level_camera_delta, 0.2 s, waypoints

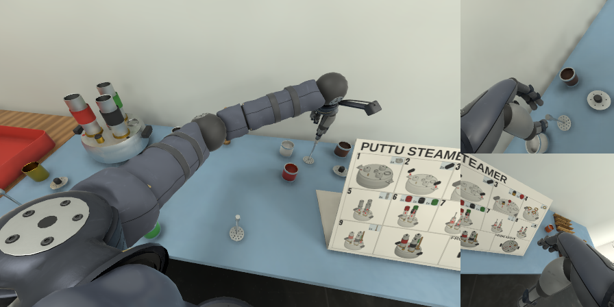R 558 274 18, 0 100 0, 57 0 82, 96, tips 15 -12 123, 21 106 124, 4 106 125, -13 107 122, -28 104 102. L 307 401 500, -1 100 0, -56 0 -83, 25, tips 15 -27 125, 23 -67 125, 6 -67 125, -10 -40 66, -22 -39 59. Base. Head 35 45. Camera 539, 0 71 71, 100 0 0

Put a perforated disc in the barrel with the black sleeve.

R499500500t500500500 L499513499500499499501t500500500i500500500m500500500r500500500l500500500 B500500500 E500500
